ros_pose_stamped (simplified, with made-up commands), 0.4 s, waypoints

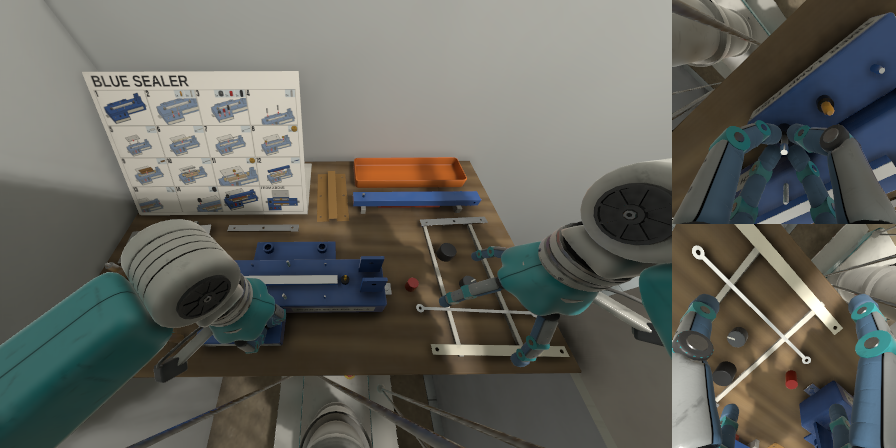R 242 -233 122, 0 -1 -100, 0 100 -1, 126, tips 0 -73 123, 72 0 123, 0 72 123, -72 0 123. L 226 122 58, 0 -4 -100, -10 99 -4, 12, tips 0 13 124, 12 0 123, 0 -13 123, -13 0 123. Base. Head 0 55. Camera 147 0 452, 57 0 -82, 0 -100 0
right_pose: {position: {x: 0.2423, y: -0.2331, z: 0.1216}, orientation: {x: 0.001, y: -1.000, z: 0.005, w: 0.001}}
right_gripper: {position: 0.1261}
right_thumb: {thumb_x: 0.0000, thumb_y: -0.0726, thumb_z: 0.1232}
right_index: {index_x: 0.0724, index_y: 0.0000, index_z: 0.1233}
right_middle: {middle_x: 0.0000, middle_y: 0.0724, middle_z: 0.1233}
right_ring: {ring_x: -0.0724, ring_y: 0.0000, ring_z: 0.1233}
left_pose: {position: {x: 0.2258, y: 0.1218, z: 0.0577}, orientation: {x: 0.050, y: -0.999, z: 0.019, w: 0.000}}
left_gripper: {position: 0.0125}
left_thumb: {thumb_x: 0.0000, thumb_y: 0.0132, thumb_z: 0.1235}
left_index: {index_x: 0.0123, index_y: 0.0000, index_z: 0.1230}
left_middle: {middle_x: 0.0000, middle_y: -0.0127, middle_z: 0.1234}
left_ring: {ring_x: -0.0133, ring_y: 0.0000, ring_z: 0.1234}
base: {forward: 0.0000, left: 0.0000, turn_left: 0.000}
head: {pan: -0.001, tilt: 0.960}

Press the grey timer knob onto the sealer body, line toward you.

right_pose: {position: {x: 0.2424, y: -0.2331, z: 0.1215}, orientation: {x: 0.001, y: -1.000, z: 0.005, w: 0.001}}
right_index: {index_x: 0.0723, index_y: 0.0000, index_z: 0.1233}
right_middle: {middle_x: 0.0000, middle_y: 0.0723, middle_z: 0.1233}
right_ring: {ring_x: -0.0723, ring_y: 0.0000, ring_z: 0.1233}
left_pose: {position: {x: 0.2261, y: 0.1236, z: 0.0712}, orientation: {x: 0.050, y: -0.999, z: 0.019, w: 0.000}}
left_gripper: {position: 0.0155}
left_thumb: {thumb_x: 0.0000, thumb_y: 0.0136, thumb_z: 0.1235}
left_index: {index_x: 0.0133, index_y: 0.0000, index_z: 0.1232}
left_middle: {middle_x: 0.0000, middle_y: -0.0140, middle_z: 0.1237}
left_ring: {ring_x: -0.0144, ring_y: 0.0000, ring_z: 0.1236}
base: {forward: 0.0001, left: 0.0000, turn_left: 0.000}
